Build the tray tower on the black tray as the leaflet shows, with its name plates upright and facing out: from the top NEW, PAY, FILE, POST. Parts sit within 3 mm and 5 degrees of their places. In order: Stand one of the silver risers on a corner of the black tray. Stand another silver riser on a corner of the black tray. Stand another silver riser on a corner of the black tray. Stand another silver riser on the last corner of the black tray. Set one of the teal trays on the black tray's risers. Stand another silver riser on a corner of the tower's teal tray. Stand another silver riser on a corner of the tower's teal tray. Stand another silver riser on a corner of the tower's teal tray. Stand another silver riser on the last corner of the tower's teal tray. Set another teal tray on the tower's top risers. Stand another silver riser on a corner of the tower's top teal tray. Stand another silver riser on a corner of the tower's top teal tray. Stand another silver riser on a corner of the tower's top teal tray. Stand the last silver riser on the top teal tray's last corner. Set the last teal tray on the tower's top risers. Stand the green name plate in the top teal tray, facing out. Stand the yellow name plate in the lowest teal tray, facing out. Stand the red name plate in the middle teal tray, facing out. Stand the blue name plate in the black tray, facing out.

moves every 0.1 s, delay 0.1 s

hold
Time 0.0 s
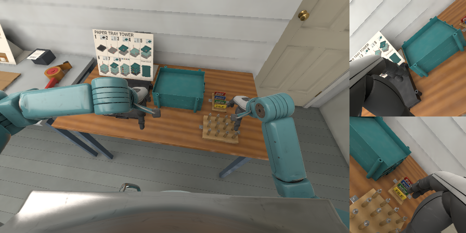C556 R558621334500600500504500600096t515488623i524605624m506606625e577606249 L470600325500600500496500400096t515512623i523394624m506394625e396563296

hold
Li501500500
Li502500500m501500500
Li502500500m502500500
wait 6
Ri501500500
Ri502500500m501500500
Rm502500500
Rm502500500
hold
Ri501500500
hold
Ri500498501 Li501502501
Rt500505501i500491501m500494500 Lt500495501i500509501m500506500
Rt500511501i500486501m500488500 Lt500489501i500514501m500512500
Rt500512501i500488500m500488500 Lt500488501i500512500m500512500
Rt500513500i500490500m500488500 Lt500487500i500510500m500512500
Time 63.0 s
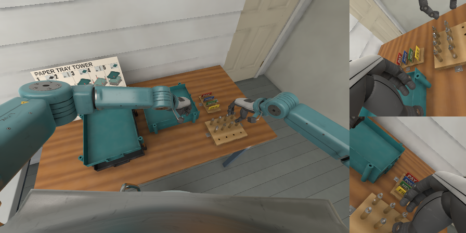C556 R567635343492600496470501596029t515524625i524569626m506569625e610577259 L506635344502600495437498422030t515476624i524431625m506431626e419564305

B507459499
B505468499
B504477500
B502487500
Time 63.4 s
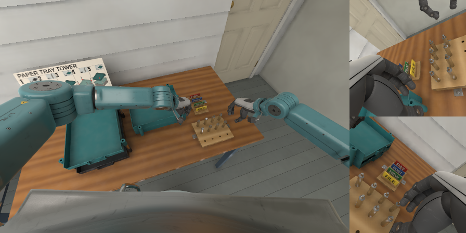C556 R566635343492600496470501595029t515524625i524569626m506569625e611577259 L506635344502600495437498422030t515476624i524431625m506431626e421564306

hold
hold
hold
hold
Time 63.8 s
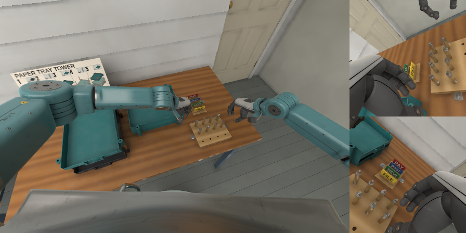C556 R567635343492600496470501596029t515524625i524569626m506569625e614577259 L506635344503600495437498422030t515476624i524431625m506431626e423564306

hold
hold
hold
R504500500500496500500 L510503499501497500500
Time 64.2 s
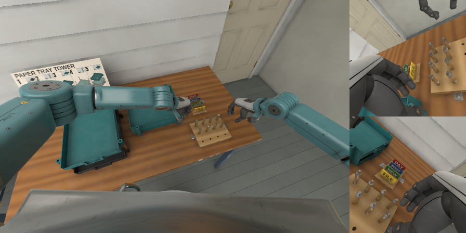C556 R567635343492600496470501596029t515524625i524569626m506569625e613577259 L506635344503600495437498422030t515476624i524431625m506431626e423564306

R510501500501491499500 L521507497501493501500
R515502499501486499500 L533510495501490501500
R518502499501483499500 L539513495502488502500
R519501500502482499500 L540517494503487502500
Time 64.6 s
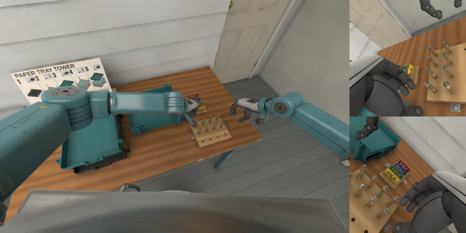C556 R571636343494600496456501590029t515524625i524569626m506569625e615575259 L516638342502600497446498416030t515476624i524431625m506431626e431569305

R519501499502482498500 L537521495503487501500
R520501499502482498500 L527530497502492501500e540526477
R519502499501482498500 L515537498e529527474
R518501500501482498500 L505538498
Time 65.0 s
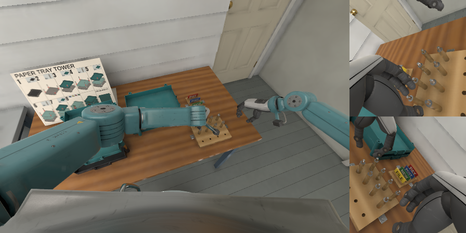C556 R580636342497600498434500575029t515524625i524569626m506569625e617572260 L530649340500600499459499409030t515476624i524431625m506431626e451577298

R518501500502482499500 L501532500
R516502499502484499500 L500524500
R513501499501487499500 L500515500
R509501500501490499500 L499508500
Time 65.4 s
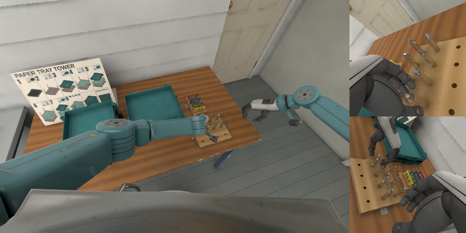C556 R587637342499600500417499556029t515524625i524569626m506569625e615572262 L531661340500600500459499409030t515476624i524431625m506431626e459583291

R506501500501493499500
R504500500
hold
hold
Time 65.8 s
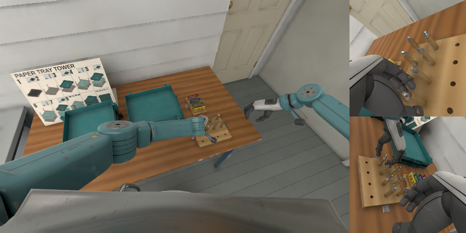C556 R590637342500600501413500549029t515524625i524569626m506569625e614572264 L531663340500600500459500409030t515476624i524431625m506431626e460584290

hold
Lt500496500i500505500m500505500
hold
Lt500496500i499505500m500506500
Lt499497500i499505500m500506500
Lt499497500i500505500m500506500
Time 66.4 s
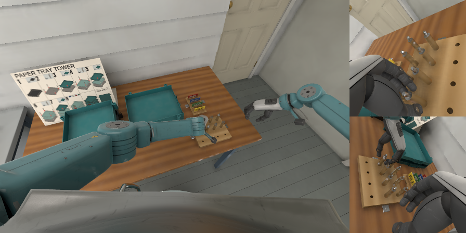C556 R590637342500600500413500549029t515524625i524569626m506569625e615572264 L530663340500600500459500409021t516472624i524435625m506436626e460584290

Lt500497501i500505500m500506500
Lt500496501i500505500m500506500
Lt500495500i500505500m500506500
Lt500493500i500506500m500506500
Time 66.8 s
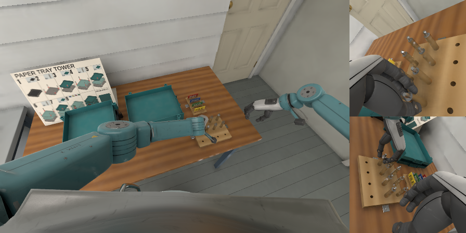C556 R590637342500600500413500549029t515524625i524569626m506569625e615572264 L530663340500600500459500409011t515468625i524441626m506443626e459584290

Lt500496499i500502499m500501499
L501493500t500496498
L500482500
L500467501i499502499m500501499
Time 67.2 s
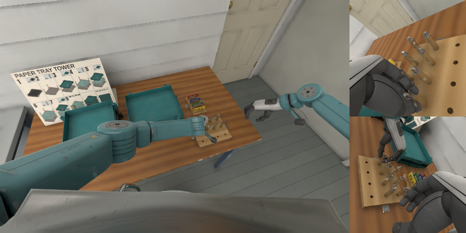C556 R590637342500600500413500549029t515524625i524569626m506569625e614572264 L531662340500600500459500409008t515467625i524443626m506445626e459584291

L500454501t501497499e481485518
L495450505500502500500e478481521
L485454513500505500500e473479521
L475463522499510500500
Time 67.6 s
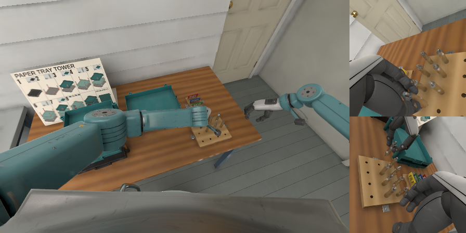C556 R590637342500600501413500549029t515524625i524569626m506569625e614572264 L530644341500600501458501409008t515466624i524443625m506445625e451578298

L467472530499514500500
R494501501 L462479534500517500500
R485503505 L461482534500517500500
R473506509 L464483532500515500500
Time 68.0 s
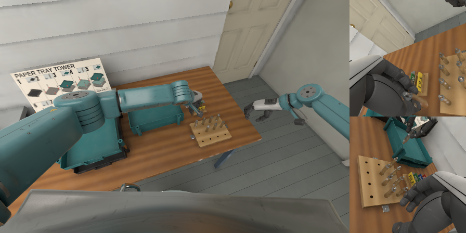C556 R589637342500600500413500549029t515524625i524569626m506569625e614572264 L517631353500600500441500419008t515466624i524443625m506445625e436570305

R463508512499500500500 L469485528500513499500
R457511512 L476488521500511500500
R457513513500501499500 L483492515499508500500
R464521511 L490495509500505500500
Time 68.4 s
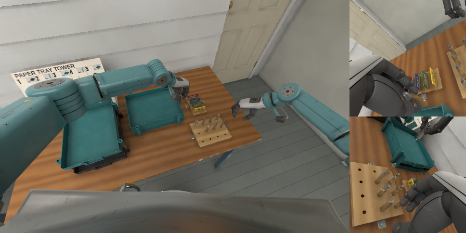C556 R574641347500600499413500549029t515524625i524569626m506569625e608576270 L503625365500600500426501433008t515466624i524443625m506445625e427563307

R476533507
R487538504
R495535501
R499528500 L500500500
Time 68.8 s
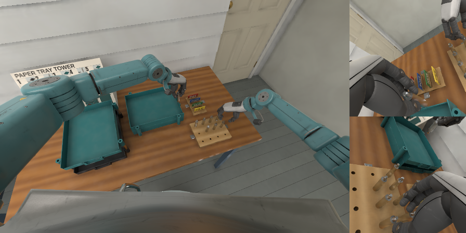C556 R563653350501600499413501550029t515524625i524569626m506569625e597582275 L501623367501600500423501436008t515466624i524443625m506445625e426562307

R501520500
R501512500
hold
R500501500
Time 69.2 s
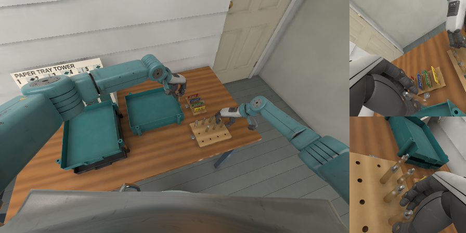C556 R563663350500600499413501550029t515524625i524569626m506569625e592585277 L501623367500600500423501436008t515466624i524443625m506445625e426562308

hold
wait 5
Rt500507500i500494500m500495500 L499500500
hold
Rt500506500i500494500m500495500
